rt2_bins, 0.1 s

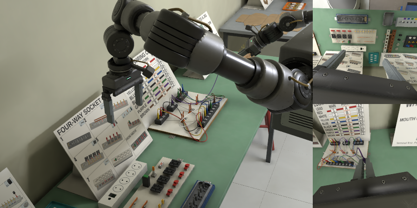R 588 -459 226, 69 34 -64, 45 -89 0, 7. L 450 470 429, 0 0 -100, 0 100 0, 110. Base. Camera -252 1170 998, 56 -67 -49, -78 -62 -5

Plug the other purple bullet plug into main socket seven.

0 130 128 124 128 128 126 255 128 128 128 128 128 128 0 128 128 128
